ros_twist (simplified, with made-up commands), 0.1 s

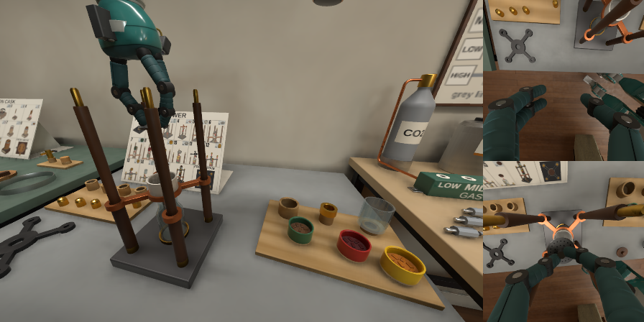R 501 -125 1036, 0 -2 -100, -82 -57 1, 18, tips 0 -13 145, 12 8 146, -12 38 147. L 499 99 1061, 1 1 -100, -81 -59 -1, 51, tips 0 35 146, 12 -34 147, -12 -33 147. Base. Head -41 23. Camera 178 -61 1074, 70 -60 -39, -65 -76 0

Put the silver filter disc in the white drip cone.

right_twist: {linear: {x: -0.008, y: 0.007, z: -0.226}, angular: {x: 0.00, y: 0.00, z: 0.00}}
right_gripper: {position: 0.004}
right_thumb: {thumb_x: 0.000, thumb_y: 0.000, thumb_z: 0.000}
right_index: {index_x: 0.000, index_y: 0.000, index_z: 0.000}
right_middle: {middle_x: 0.000, middle_y: 0.000, middle_z: 0.000}
left_twist: {linear: {x: 0.000, y: 0.000, z: 0.000}, angular: {x: 0.00, y: 0.00, z: 0.00}}
left_gripper: {position: 0.052}
left_thumb: {thumb_x: 0.000, thumb_y: 0.000, thumb_z: 0.000}
left_index: {index_x: 0.000, index_y: 0.000, index_z: 0.000}
left_middle: {middle_x: 0.000, middle_y: 0.000, middle_z: 0.000}
cmd_vel: {linear: {x: 0.000, y: 0.000}, angular: {z: 0.00}}
head: {pan: 0.00, tilt: 0.00}
